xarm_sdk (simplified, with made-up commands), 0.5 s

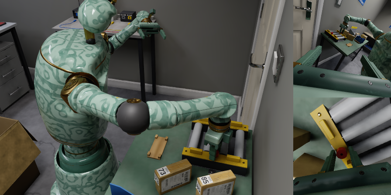R 585 -366 69, 1 0 -100, 59 81 0, 37. L 409 332 237, 25 -95 -17, -95 -28 17, 110. Base. Camera 358 -1017 760, 0 83 -56, 100 -3 -4
right.set_servo_cartesian([585.3, -366.1, 68.6, -180.0, 0.4, 144.0])
right.set_gripper_position(284)
left.set_servo_cartesian([409.0, 331.6, 236.6, 134.2, -76.1, -28.7])
left.set_gripper_position(850)
base.move(0.0, 0.0, 0.0)

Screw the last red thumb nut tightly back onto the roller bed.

right.set_servo_cartesian([585.0, -366.1, 68.6, -179.9, 0.4, 159.0])
right.set_gripper_position(0)
left.set_servo_cartesian([409.1, 331.5, 236.6, 134.3, -76.1, -28.9])
